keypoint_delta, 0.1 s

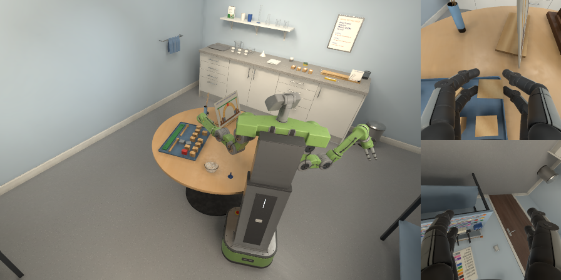R 1206 989 1256, 69 71 12, 19 -34 92, 126, tips 18 -74 147, 18 74 147, -18 74 147, -18 -74 147. L 52 1234 1868, 25 67 70, 94 1 -35, 39, tips 18 28 147, 18 -28 147, -18 -30 148, -18 29 147. Base. Camera 1332, 3 61 79, 100 -6 0

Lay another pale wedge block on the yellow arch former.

R500500500t500500500i500500500m500500500r500500500 L515490494516511471516508492t500500500i500500500m500504499r500497499 B500500500
